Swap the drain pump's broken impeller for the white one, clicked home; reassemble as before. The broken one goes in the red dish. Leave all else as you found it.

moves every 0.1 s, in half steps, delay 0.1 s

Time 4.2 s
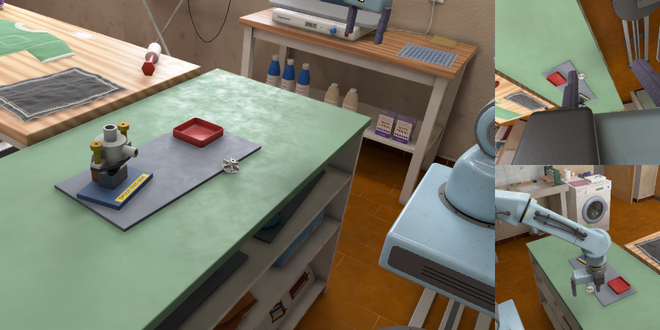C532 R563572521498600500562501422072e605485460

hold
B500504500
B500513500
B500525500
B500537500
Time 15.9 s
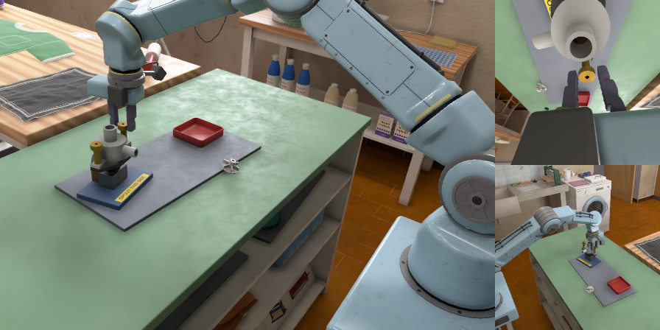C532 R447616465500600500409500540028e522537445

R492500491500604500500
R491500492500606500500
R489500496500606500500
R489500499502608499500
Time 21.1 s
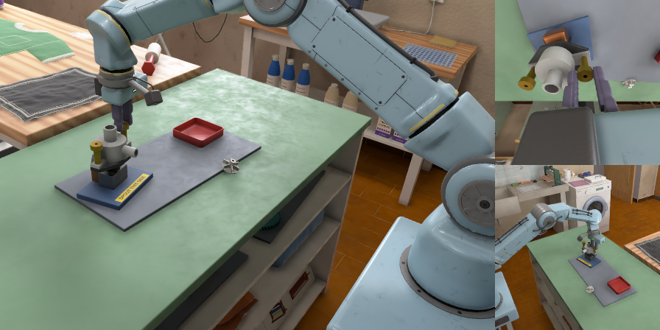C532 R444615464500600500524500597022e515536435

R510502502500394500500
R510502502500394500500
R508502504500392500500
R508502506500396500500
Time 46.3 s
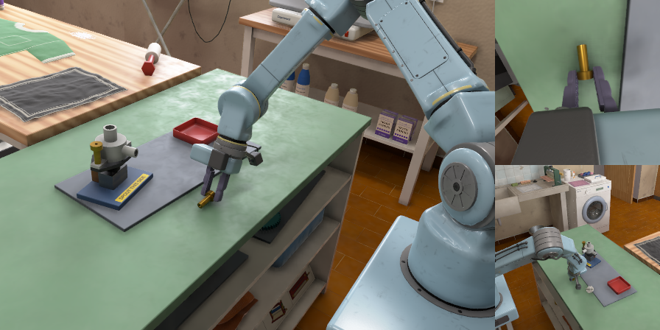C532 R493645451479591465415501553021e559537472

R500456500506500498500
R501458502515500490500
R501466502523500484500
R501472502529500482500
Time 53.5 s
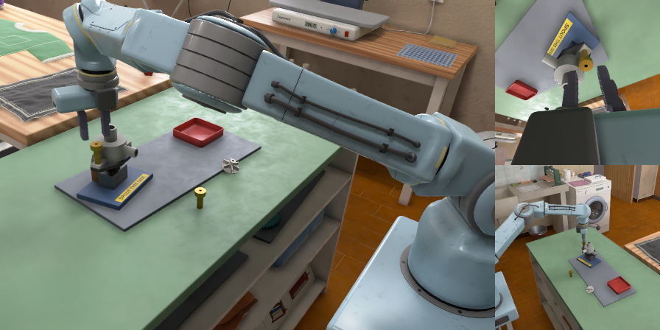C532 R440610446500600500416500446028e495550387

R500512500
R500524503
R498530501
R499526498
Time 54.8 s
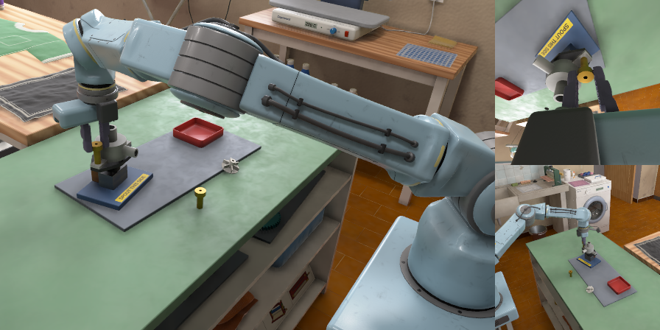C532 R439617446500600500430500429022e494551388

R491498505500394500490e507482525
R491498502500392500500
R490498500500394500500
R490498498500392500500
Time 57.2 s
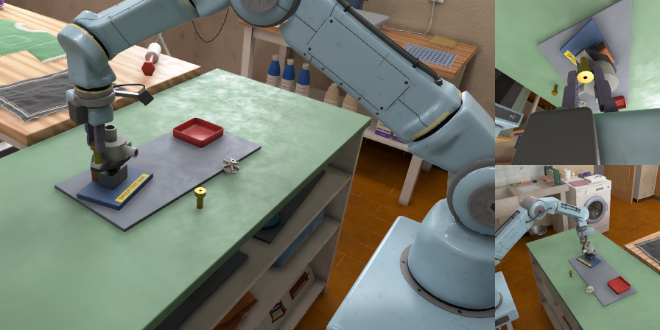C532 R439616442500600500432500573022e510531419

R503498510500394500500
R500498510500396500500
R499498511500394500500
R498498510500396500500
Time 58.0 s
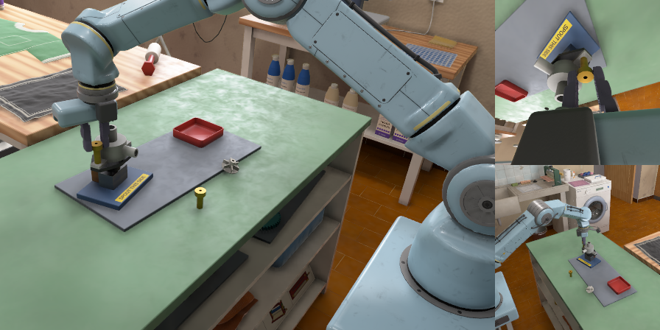C532 R439616446500600500425500434022e513534430

hold
R500500500500500500500
hold
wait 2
R501500502500504500510
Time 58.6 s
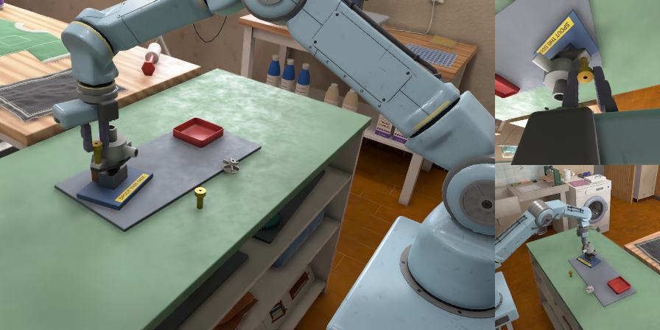C532 R439616446500600500429499430022e513534431

R501498502500510500506
R504498499500528500500
R506500498500550500500
R505500493500578500500
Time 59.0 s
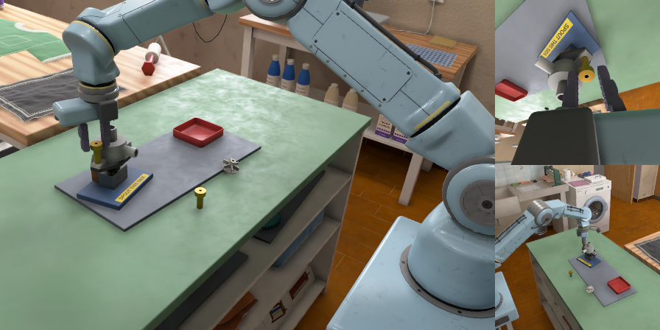C532 R439616446500600500419500441028e514533430

R504500489500596500500
R503500487500606500500
R501500489500606500500
R497500490500606500500
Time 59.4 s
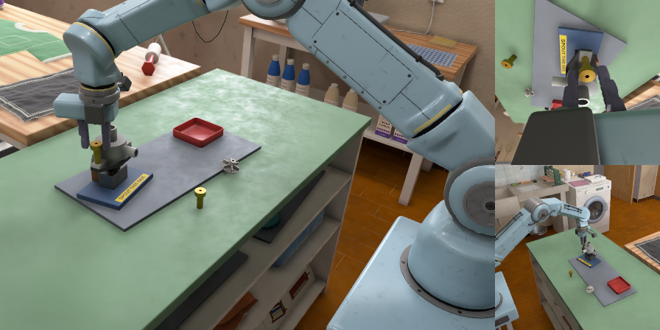C532 R440616444500600500400500510028e513531425

R496500488500606500500
R492500491500606500500
R491500492500606500500
R489500493500606500500
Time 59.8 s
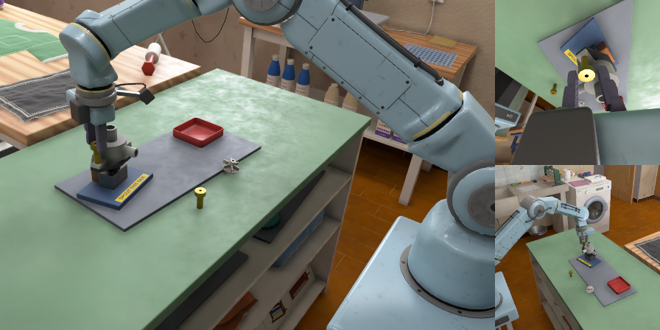C532 R439616442500600500438500578028e510530419

R488500494500606500500
R489500499500608500500
R488500502500606500500
R487500503500608500500
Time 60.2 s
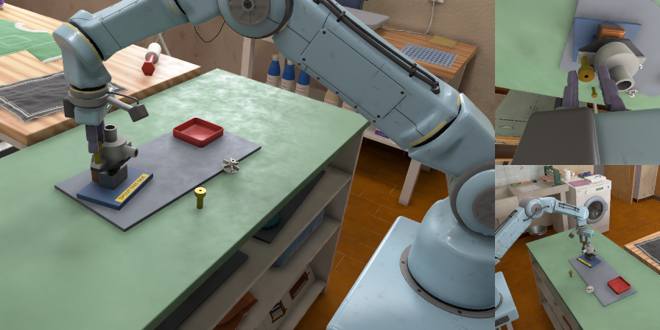C532 R437616441500600500512500599028e507532412

R488502504499606498500
R491500508500606500500
R494500508500606500500e483522475
R495500509500606500500
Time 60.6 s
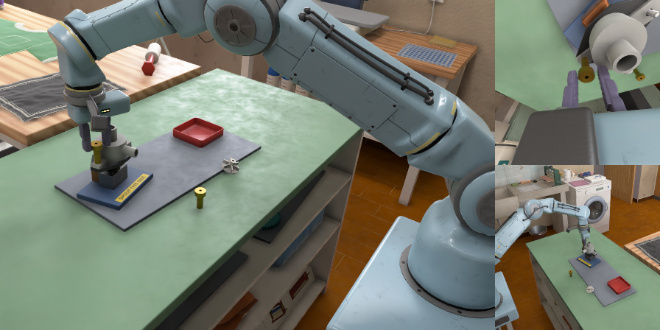C532 R434616442500600500580500560028e503537407

R496502511500604500500
R500500513500606500500
R502500512500608500500
R503500513500606500500
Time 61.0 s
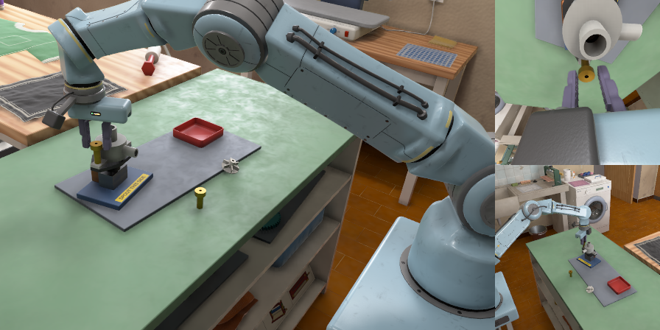C532 R434616444500600500600500494028e500541403

R504500512500606500500
R508500509500604500500
R511500507500606500500
R512500506500606500500
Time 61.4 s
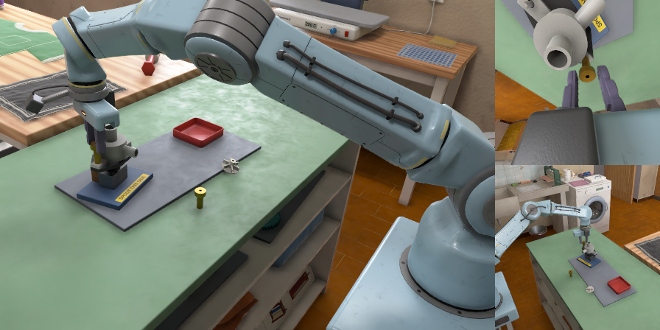C532 R435616447501600500558500418028e498544400

R513502503500606500500e490516472
R511502501501606502500e489518468
R512500498501606502500e490518469
R512500496500608500500e490520469
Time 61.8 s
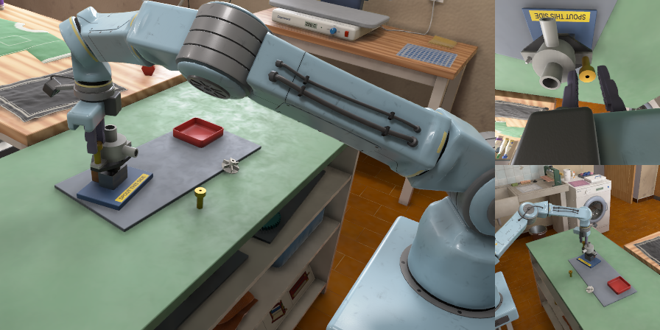C532 R438616447500600500481500402028e496548394

R511500494500604500500
R506500492500586500500
R502500493500564500500
R500500497500534500500
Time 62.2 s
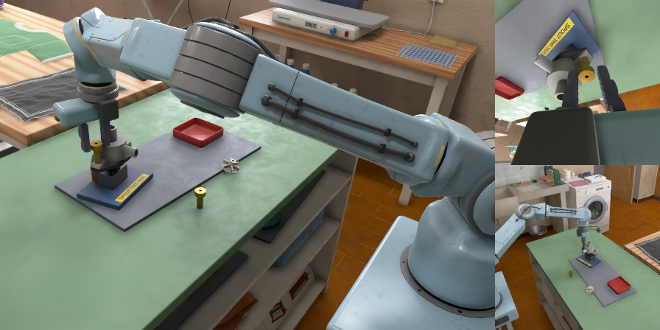C532 R439616446501600499422500437028e494552388

hold
hold
R500502500500498500490
R499502498500492500500
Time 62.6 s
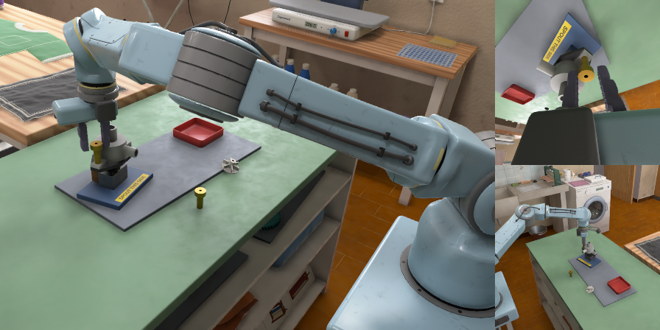C532 R439616446501600499417500445028e494553387

R497500500500472500500
R497500503500448500500
R495500504500424500500
R494500505500404500493
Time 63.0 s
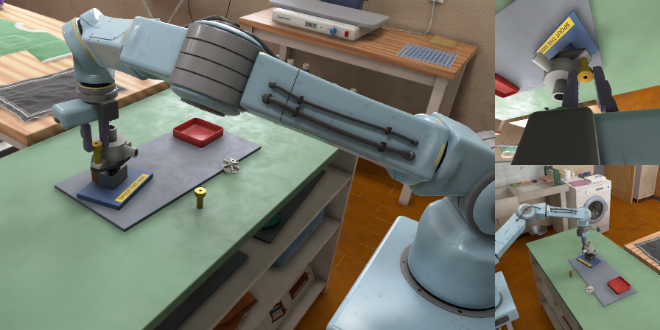C532 R439616446500600500435500424022e494551388

R493500504500394500504
R491500502500392500500
R492500499500394500500
R492498499500394500500e508488522
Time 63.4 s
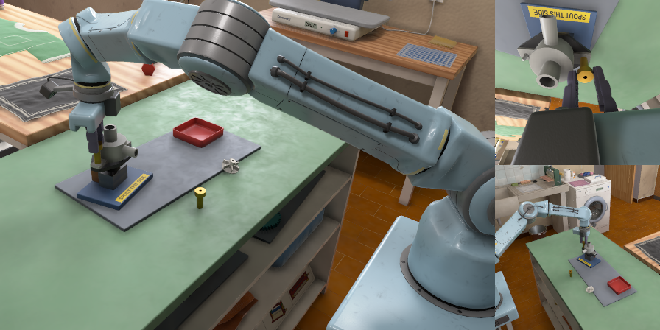C532 R437616447500600500508500400022e496546394

R492498496500394500500
R493498495500394500500
R495500494500394500500
R496500493500394500500
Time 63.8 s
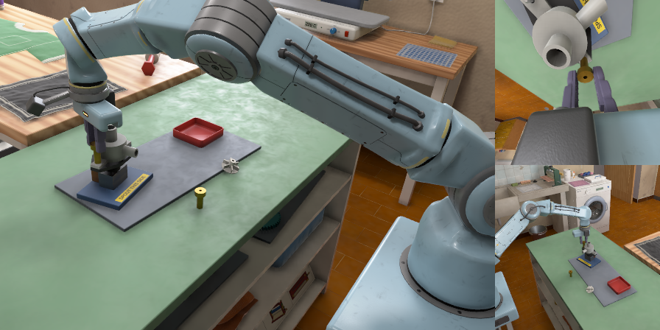C532 R435616446500600500577500436022e498544399

R498500491500394500500
R500500490500394500500
R502498490500394500500
R504500492500394500500
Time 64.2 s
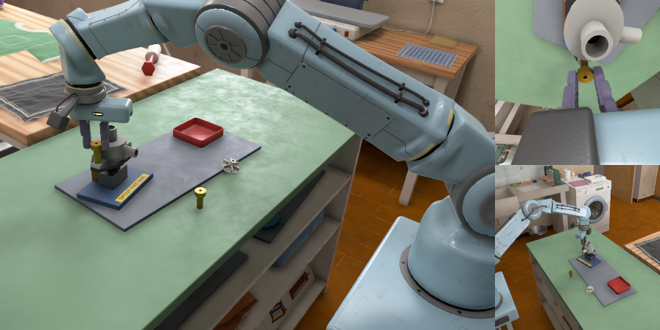C532 R434616444500600500599500511022e501540404

R506500492500394500500
R508498494500394500500
R509498495500394500500
R510498497500394500500e513484515
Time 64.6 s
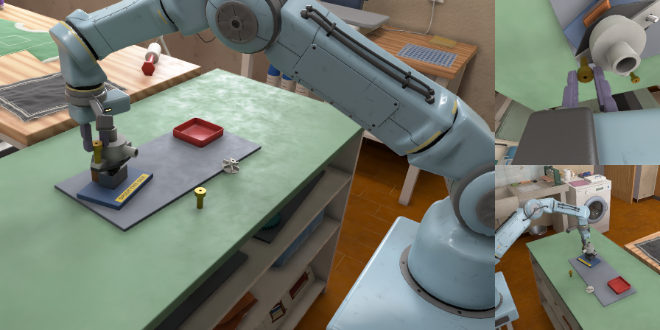C532 R435616442500600500561500579022e504536408

R510498500500394500500e514486517
R510498500500392500500
R510498502500394500500
R511498504500394500500
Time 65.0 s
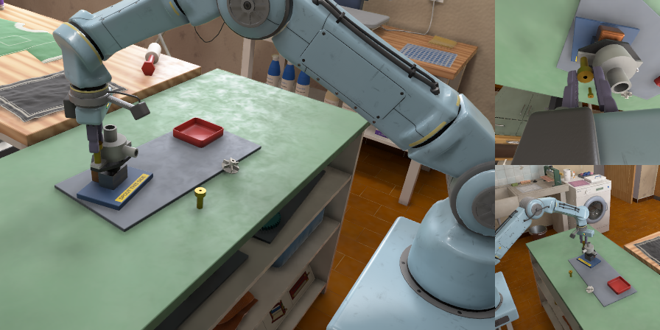C532 R437616441500600500496500600022e507533412

R509498505500394500500
R509498508500394500500
R508498509500394500500
R505498509500394500500
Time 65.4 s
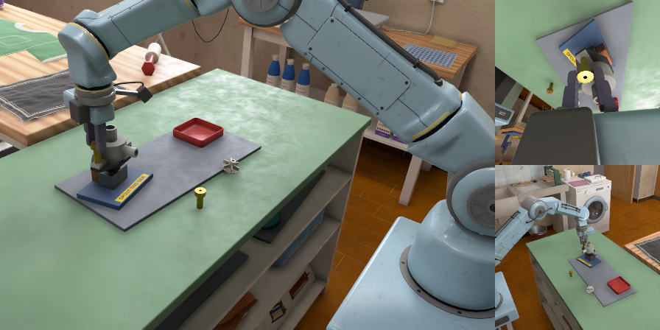C532 R439616442500600500419500559022e510531419

R503498510500394500500
R502498512500394500500
R499498511500394500500
R498498510500396500500
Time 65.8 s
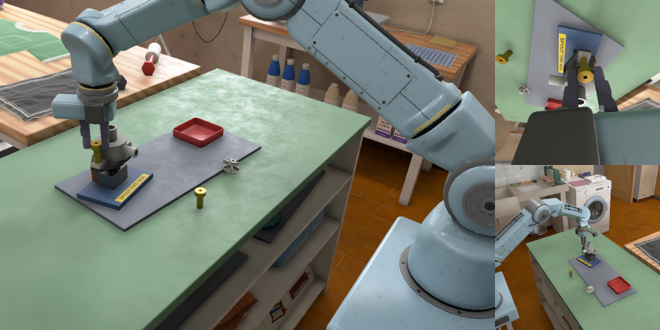C532 R440616444500600500400500493022e513532426

R496498508500412500500
R497498505500436500500
R498498504500464500500
hold
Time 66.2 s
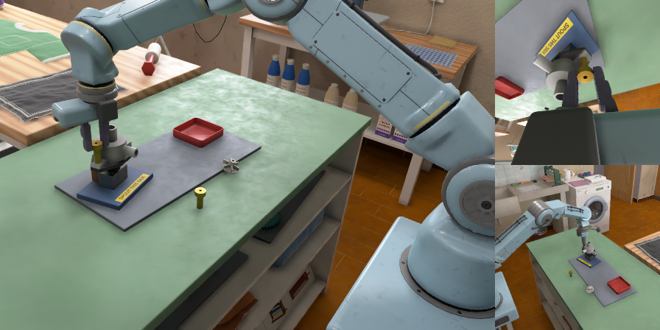C532 R439616446500600500425500434022e514534431

hold
R500500500500500500500
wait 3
R501500502500504500510
R503498500500510500506
R504498499500528500500
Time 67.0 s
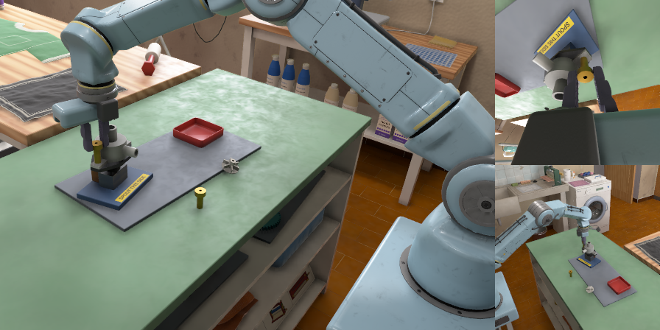C532 R439616446500600500428500430023e514534431

R506500498500552500500
R505500493500578500500
R504500489500594500500
R503500487500602500500
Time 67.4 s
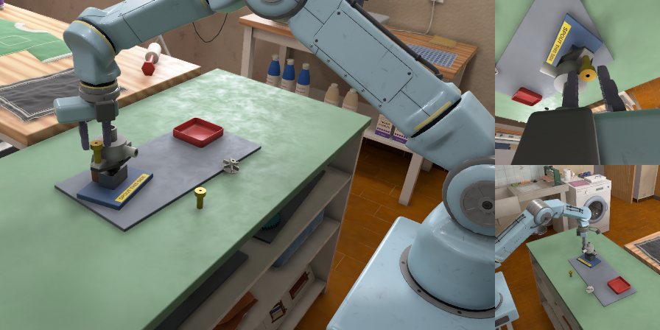C532 R440615446500600500411500454028e514532429

R500500487500608500500
R497500487500610500500
R496500488500610500500
R492500491500608500500
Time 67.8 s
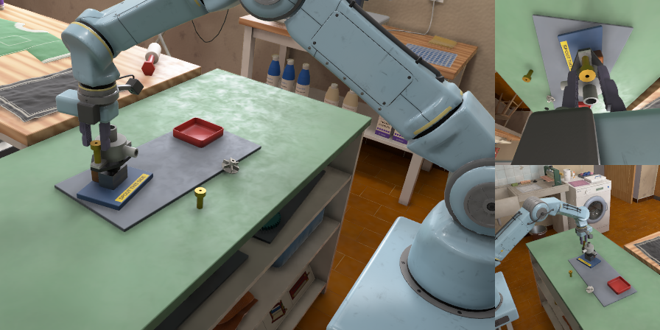C532 R440615443500600500408500540028e512531422

R489500493501610502500
R488502494500610500500
R489500496500608500500
R489500499500608500500
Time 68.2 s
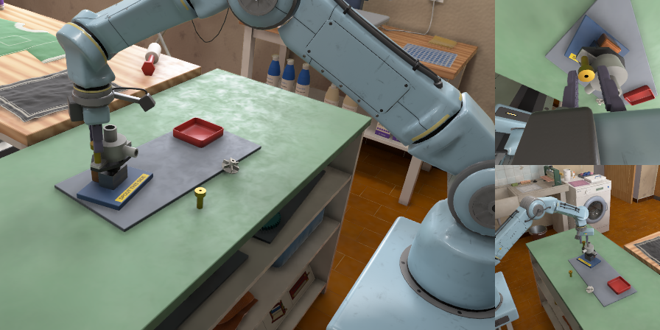C532 R438615441500600500467500594028e509531416

R487500500500608500500
R487502503500610500500
R489500506500608500500
R492498509500608500500
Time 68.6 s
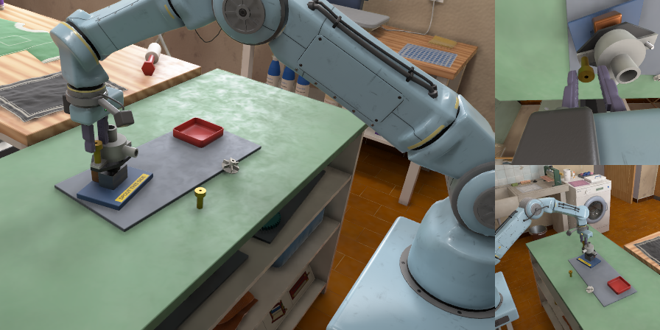C532 R436616441500600500537500593028e505535410

R493500511500610500500
R496502511500610500500e482522478
R496500511500610500500e484522477
R499500511500608500500e486520483
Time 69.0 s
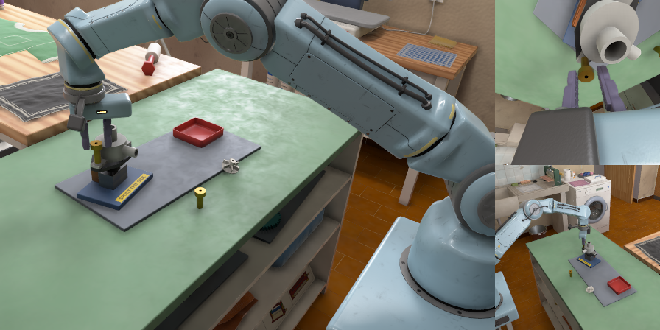C532 R434616443500600500597500526028e502539405

R503500513500608500500e490518485
R506500511498610501500e490516482
R506500511498610501500e490514482
R509500508500610500500
